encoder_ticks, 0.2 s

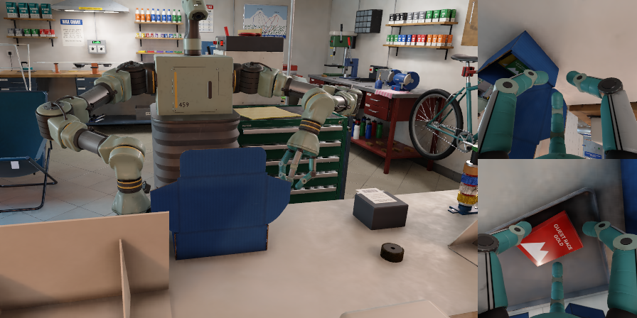R joints 74 38 -89 87 107 -96 44, 538 -221 878, 0 1 -100, 82 58 0, 79, tips 0 -48 147, 41 23 147, -41 24 147. L joints 73 57 -73 111 109 -83 -17, 507 221 1003, 22 -37 -90, 9 93 -36, 30, tips 0 23 147, 20 -12 146, -20 -12 147. Torso joints 426. Base. Camera 1458 -171 1393, -92 23 -30, 23 97 2
2894,2475,1034,3038,3271,950,2553,79,0,-48,147,41,23,147,-41,24,147,2884,2698,1215,3311,3293,1098,1857,30,0,23,147,20,-12,146,-20,-12,147,426,0,0,2048

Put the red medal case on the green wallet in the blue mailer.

2885,2474,1034,3038,3254,959,2552,79,0,-48,147,41,23,147,-41,24,147,2884,2698,1215,3311,3294,1098,1858,30,0,23,147,20,-12,146,-20,-12,147,426,0,0,2048
